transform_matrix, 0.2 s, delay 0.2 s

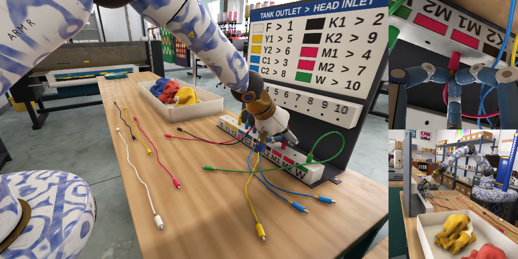R 770 -13 902, 69 -1 -73, 10 99 8, 4, tips 0 -14 133, 11 6 131, -1 3 132. Base. Camera 289 -339 1190, 41 80 -44, 88 -47 -3
matrix: -0.720 0.103 0.687 0.770 0.132 0.991 -0.010 -0.013 -0.682 0.084 -0.727 0.902; gripper: 0.004; thumb: 0.000 -0.014 0.133; index: 0.011 0.006 0.131; middle: -0.001 0.003 0.132
base: 0.000 0.000 0.000

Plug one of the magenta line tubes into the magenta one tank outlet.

matrix: -0.733 0.070 0.677 0.743 0.100 0.995 0.006 -0.009 -0.673 0.072 -0.736 0.932; gripper: 0.027; thumb: 0.000 -0.020 0.133; index: 0.018 0.010 0.133; middle: -0.022 0.013 0.132
